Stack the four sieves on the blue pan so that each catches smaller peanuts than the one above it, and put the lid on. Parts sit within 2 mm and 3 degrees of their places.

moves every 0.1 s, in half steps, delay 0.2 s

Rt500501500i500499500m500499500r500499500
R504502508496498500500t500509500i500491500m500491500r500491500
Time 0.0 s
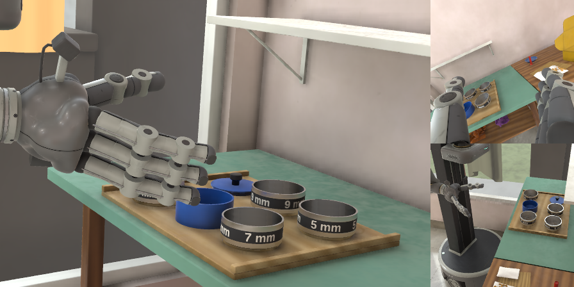C513 R489544463591507540533543416152t500408676i530590678m500590678r470590678e427442421

R512506520492494498500t500512500i500488500m500488500r500488500
R525512537482486496500t500511499i500489499m500489499r500489499
R537518555470478497500t500508499i500490499m500490499r500490499
R546520569460472495500t500507500i500496500m500496500r500496500
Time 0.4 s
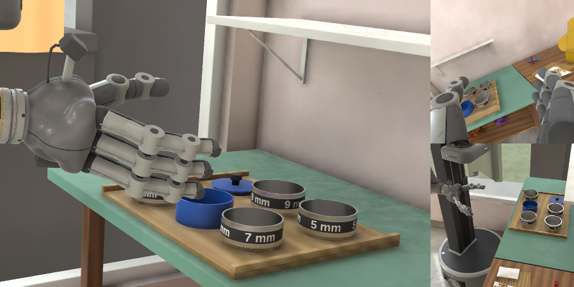C513 R491545466590508543537539415139t500417677i530580679m500580679r470580679e429442421

R548520575452466493500t500507500i500495500m500495500r500495500
R548520573448462493500t500498500i500498500m500498500r500498500
R546518569446462493500t500504502i500493501m500493501r500493501
R544516565446462493500t500502499i500498500m500498500r500498500
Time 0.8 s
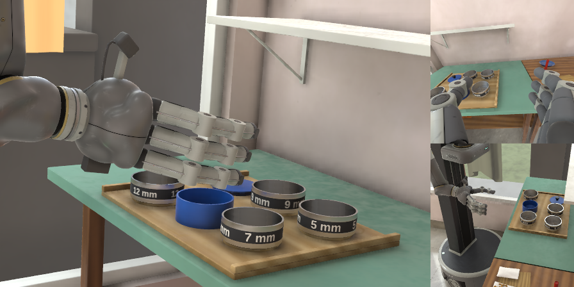C513 R501550482579520558558509419124t500425676i530573678m500573678r470573678e442439427

R540514563446462493500t500504499
R539514561446460493500t500506500i500497500m500497500r500497500
R539514559446462493500t500501500i500501500m500501500r500501500
R537514559446462493500
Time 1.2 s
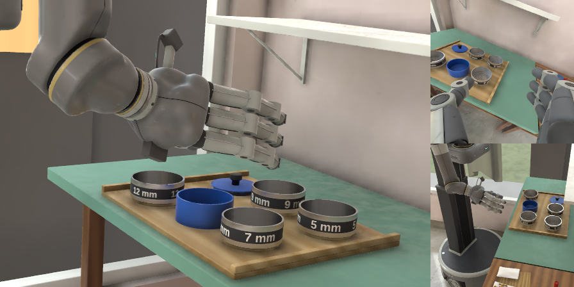C513 R510554496562542567578475443119t500427676i530569678m500569678r470569678e457429441

R535514561446462493500
R537514559446462493500
R535514559446462491500
R535512561446462491500
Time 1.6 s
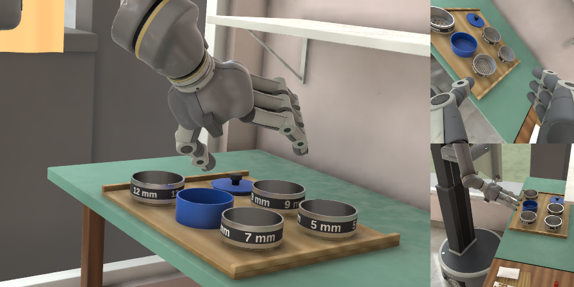C513 R518558510545565561587454484118t500428677i530570678m500570678r470570678e468418462

R535514561446462493500
R535514557450466493500e514480598
R529512549456472493500e512488586
R525510543462474493500
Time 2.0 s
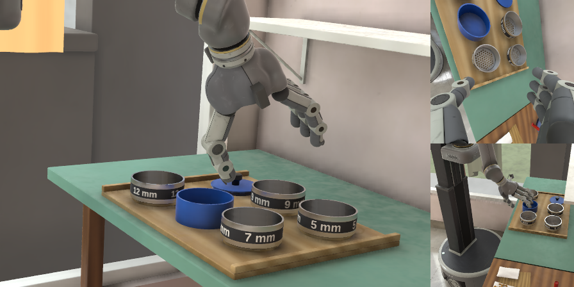C513 R525562523535583543582451530118t500428677i530570678m500570678r470570678e473410486

R525510541466476495500
R525512541466478495500
R523512539468478495500
R523512541468478495500
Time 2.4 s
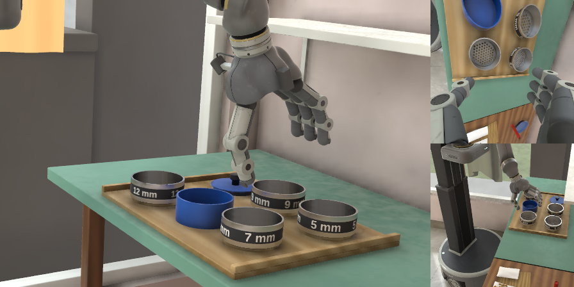C513 R531565532532591525571460558118t500428677i530570678m500570678r470570678e476409506

R525514541468480495500
R529514547468478495500
R529514549468478495500
R537520559464474493500
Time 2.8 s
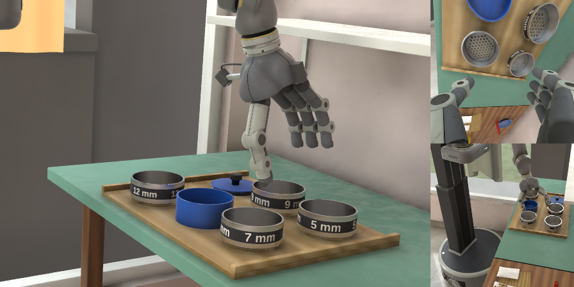C513 R536568541533594508558474577118t500428677i530570678m500570678r470570678e475411530

R548528577458470491500e494560602
R552534581464476493500
R548536567480488494500
R537532541494496496500e530548505
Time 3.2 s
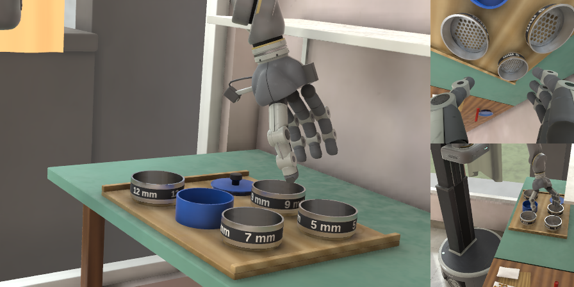C513 R545573556538592489539495592119t500428677i530570678m500570678r470570678e473421551

R527526525500498498500e526534493
R516516512
hold
hold
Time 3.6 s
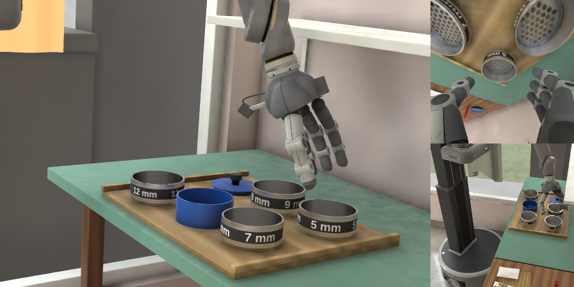C513 R552579565539591484536501593119t500428677i530570678m500570678r470570678e480431553

hold
hold
R504512494
R508526488500502500500
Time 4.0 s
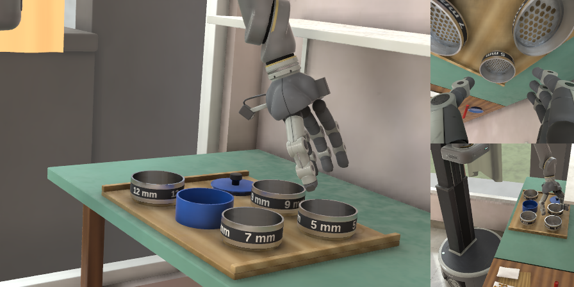C513 R552580565540591485536500593119t500428677i530570678m500570678r470570678e480432554

R514542482
R518552480500502500500
R516552482
R510544488e510540514
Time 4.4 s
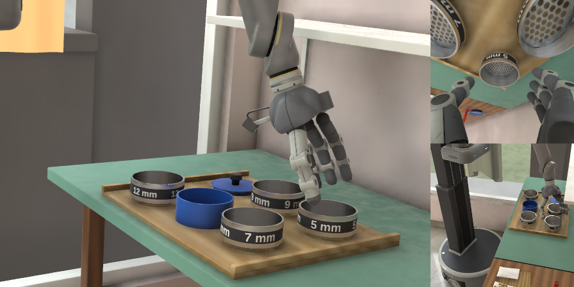C513 R555587562539591484537500593119t500428677i530570678m500570678r470570678e482437554

R506534494e504532516
R502526500e502524512
R502512498e500510506
Re500502502
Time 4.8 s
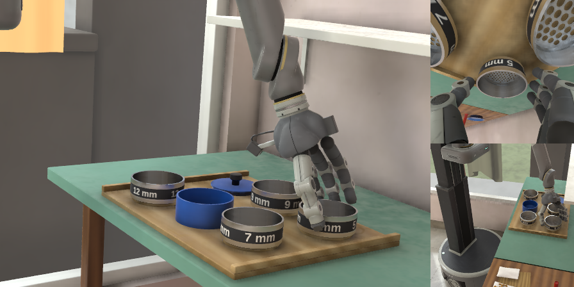C513 R557596560539591484537500593119t500428677i530570678m500570678r470570678e485446556

R500498500
hold
Rt500504500i500497500m500497500r500497500
Rt500511500i500489500m500489500r500489500
Ri500489500m500489500r500489500
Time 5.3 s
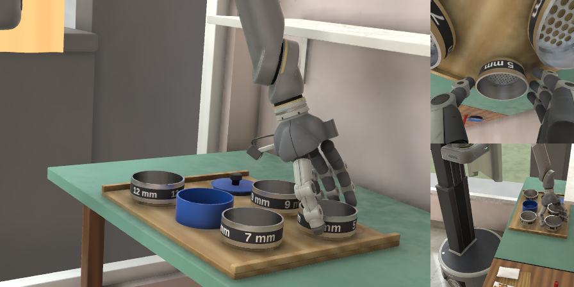C513 R557597560539591484537500593119t500428677i530570678m500570678r470570678e485447557

Rt500509500i500489500m500489500r500489500
Ri500496500m500496500r500496500
Rt500492500i500496500m500501500r500496500
Rt500497500i500499500m500498500r500499500
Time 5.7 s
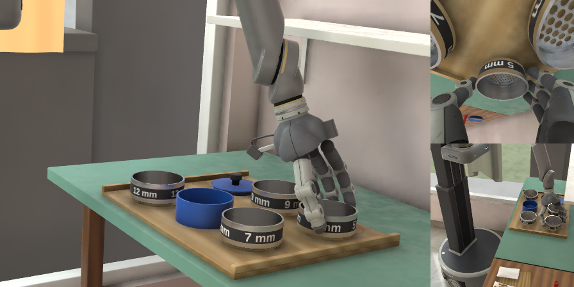C513 R557597560539591484537500593100t500437676i530559678m500560678r470559678e485447557

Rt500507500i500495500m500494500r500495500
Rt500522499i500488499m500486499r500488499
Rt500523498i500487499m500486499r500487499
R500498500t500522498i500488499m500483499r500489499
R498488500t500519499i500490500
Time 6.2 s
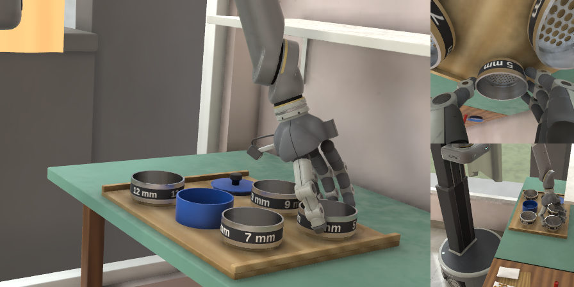C513 R557597560539591484537500593097t500438677i530553678m500559678r470553678e485447557

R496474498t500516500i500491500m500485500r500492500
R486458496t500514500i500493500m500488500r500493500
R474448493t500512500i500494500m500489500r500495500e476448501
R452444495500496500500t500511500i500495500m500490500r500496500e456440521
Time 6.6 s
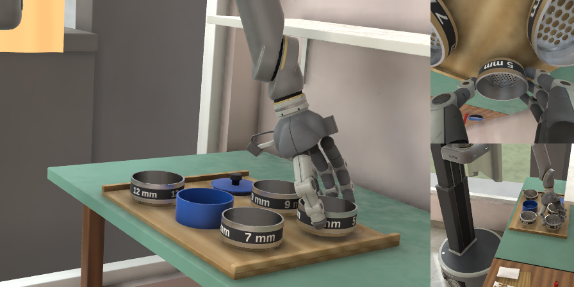C513 R557594560539591484537500593096t500438676i530552678m500558678r470552678e485445556

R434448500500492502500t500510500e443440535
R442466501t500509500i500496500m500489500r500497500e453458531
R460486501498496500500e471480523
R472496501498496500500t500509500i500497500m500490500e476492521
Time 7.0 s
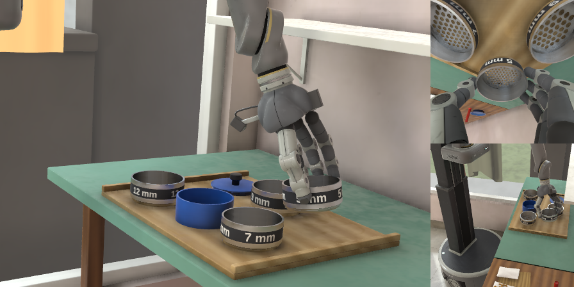C513 R547583559540591486534500594097t500438676i530552678m500558678r470551678e475432560

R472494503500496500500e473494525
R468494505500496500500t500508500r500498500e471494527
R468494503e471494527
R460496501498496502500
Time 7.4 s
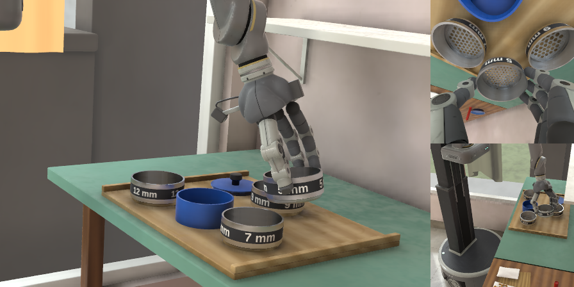C513 R539580559540591487531500595097t500438676i530552678m500558678r470551678e468429566

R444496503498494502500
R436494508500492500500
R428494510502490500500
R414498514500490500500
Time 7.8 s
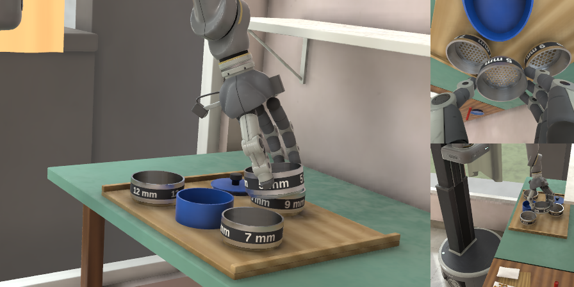C513 R530579560540591488527501596097t500437676i530552678m500558678r470551678e465425566

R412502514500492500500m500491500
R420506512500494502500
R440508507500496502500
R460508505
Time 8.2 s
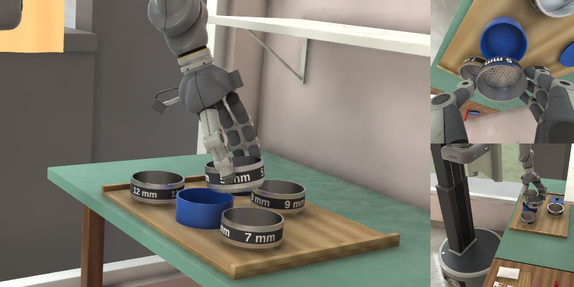C513 R512579563541591491520500598097t500437676i530552678m500558678r470551678e466419560

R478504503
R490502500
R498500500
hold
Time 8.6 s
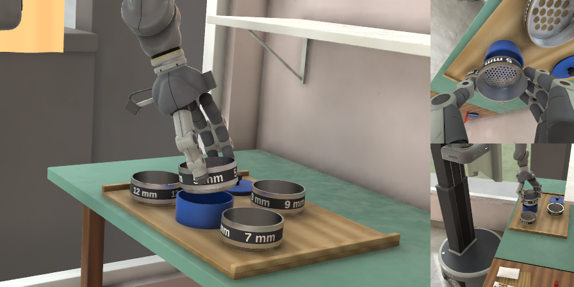C513 R502580564541591492518500598097t500437676i530552678m500558678r470551678e465419561

hold
R502502502502500504500
R504504504504500510500
R506508502506500516500
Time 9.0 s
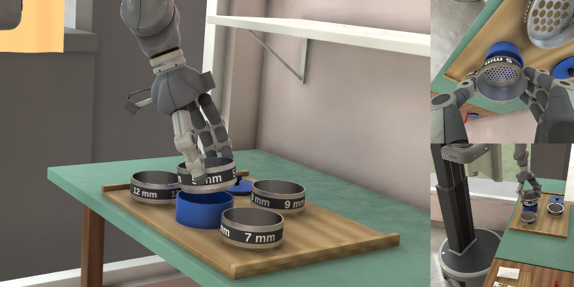C513 R502580564541591492519500598097t500437676i530552678m500558678r470551678e465419561

R506508500508500520500
R504508500506500516500
R502508500504500512500
R500510500504500508500
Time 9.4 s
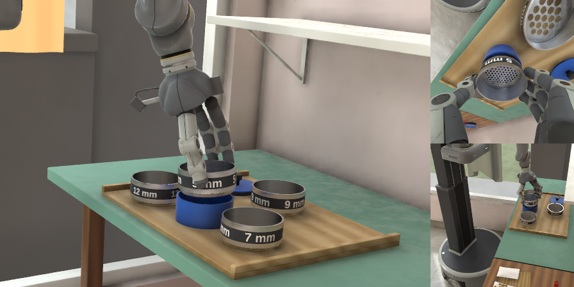C513 R503582565530595496519498598097t500437676i530552678m500558678r470551678e467419558

R500512500
R500514498
R500514500
hold
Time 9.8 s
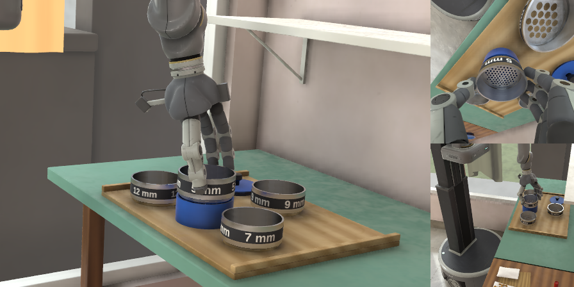C513 R503585565525597498519497598097t500437676i530552678m500558678r470551678e470421556

hold
R500500500
hold
Rt500506501i500498500m500493500r500499500
